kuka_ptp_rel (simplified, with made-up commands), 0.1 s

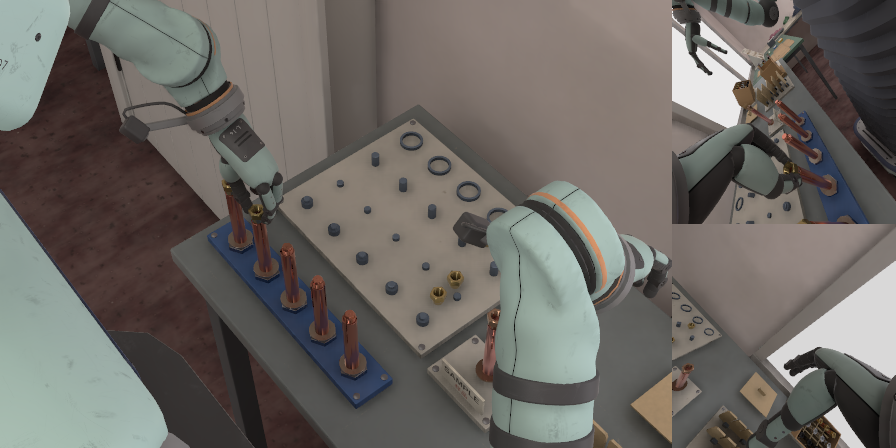R joints 31 13 -18 121 62 -142 86, 449 -131 269, 0 0 -100, 100 0 0, 81, tips 13 -10 103, 18 89 104, 3 90 105. L joints 49 79 -83 111 114 -31 -46, 347 257 116, 0 1 -100, -25 97 1, 5, tips 13 -27 104, 13 -52 105, 6 -38 53. Torso joints 376. Base. Camera 2 -404 998, 35 52 -78, 79 -61 -4

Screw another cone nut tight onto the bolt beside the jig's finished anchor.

R: PTP_REL {A1 0.02, A2 0.07, A3 0.02, A4 -0.08, A5 -0.02, A6 0.15, A7 -0.08}
L: PTP_REL {A1 0.66, A2 -2.87, A3 1.66, A4 -4.07, A5 6.08, A6 -11.04, A7 -8.21}
L: GRIP(0.0)
